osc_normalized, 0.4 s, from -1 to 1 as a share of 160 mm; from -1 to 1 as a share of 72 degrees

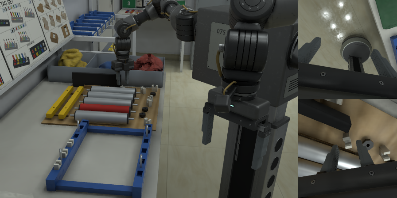R 37 -713 68, 0 0 -100, -98 20 0, 38. L 564 288 333, 0 0 -100, 0 -100 0, 110. Base. Camera 1097 598 691, -64 -66 -39, -73 68 3

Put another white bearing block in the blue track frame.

[-0.001, 0.001, -0.101, 0.000, 0.000, 0.000, 0.38, 0.000, 0.000, 0.000, 0.000, 0.000, 0.000, -1.00, 0.000, 0.000, 0.000]
